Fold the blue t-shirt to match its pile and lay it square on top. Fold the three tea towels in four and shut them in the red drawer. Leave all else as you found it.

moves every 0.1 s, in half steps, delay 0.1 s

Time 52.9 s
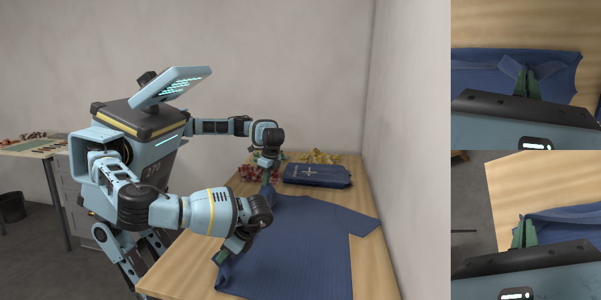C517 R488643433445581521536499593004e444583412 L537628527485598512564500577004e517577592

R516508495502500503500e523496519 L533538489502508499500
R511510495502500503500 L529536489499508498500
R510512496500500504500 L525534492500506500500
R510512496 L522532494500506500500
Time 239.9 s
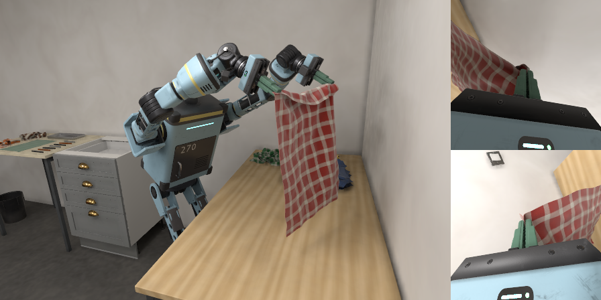C517 R537525460560550437466587536003e437534502 L594524514560549437534413464002e558534617

hold
hold
hold
hold
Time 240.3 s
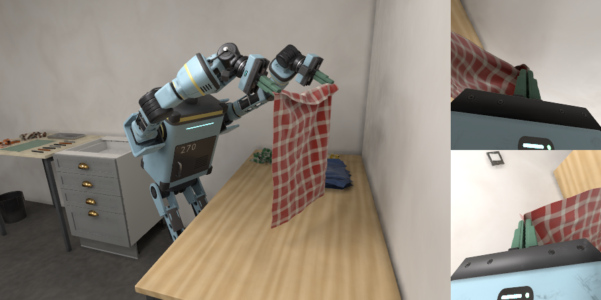C517 R537525460560550437466587536003e437534502 L594524514560549437534413464002e558534617

hold
hold
hold
hold
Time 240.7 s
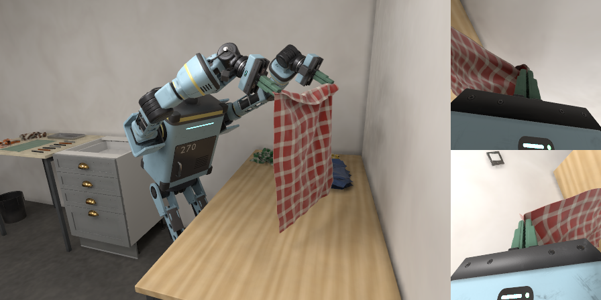C517 R537525460560550437466587536003e437534502 L594524514560549437534413464002e558534617

hold
hold
hold
hold
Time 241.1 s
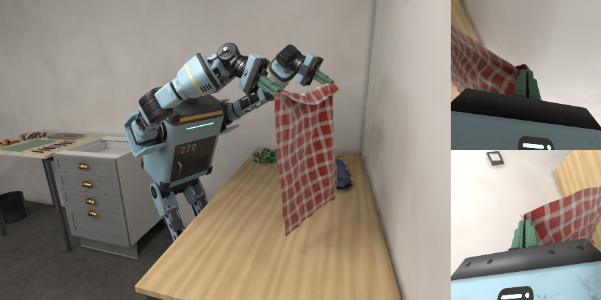C517 R537525460560550437466587536003e437534502 L594524514560549437534413464002e558534617

hold
hold
hold
hold
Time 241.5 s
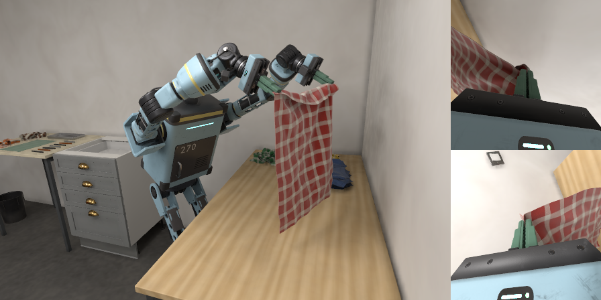C517 R537525460560550437466587536003e437534502 L594524514560549437534413464002e558534617

hold
hold
hold
hold
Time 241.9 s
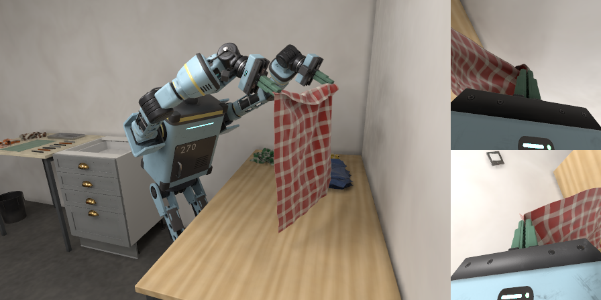C517 R537525460560550437466587536003e437534502 L594524514560549437534413464002e558534617

hold
hold
hold
hold
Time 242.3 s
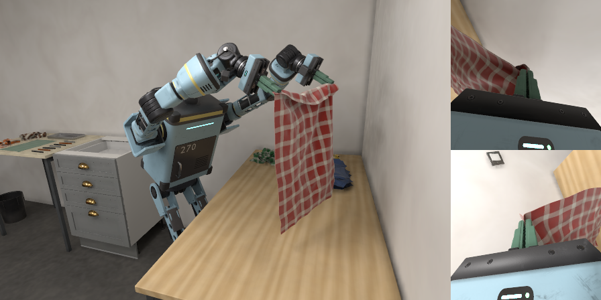C517 R537525460560550437466587536003e437534502 L594524514560549437534413464002e558534617

hold
hold
hold
hold
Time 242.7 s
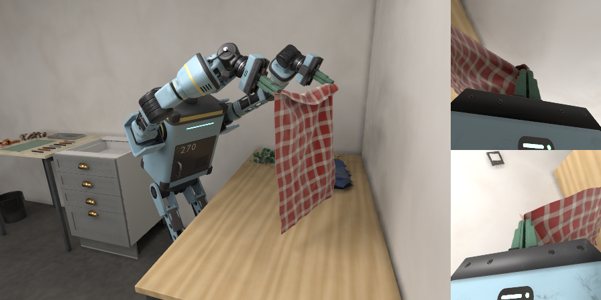C517 R537525460560550437466587536003e437534502 L594524514560549437534413464002e558534617

hold
hold
hold
hold
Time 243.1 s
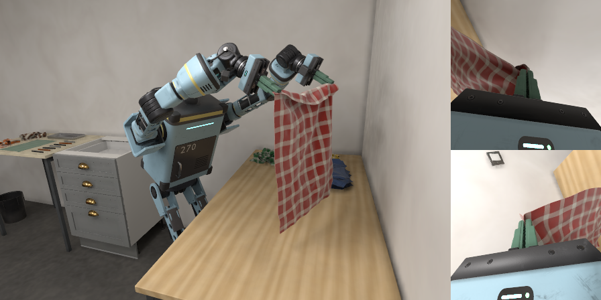C517 R537525460560550437466587536003e437534502 L594524514560549437534413464002e558534617

hold
hold
hold
hold
hold
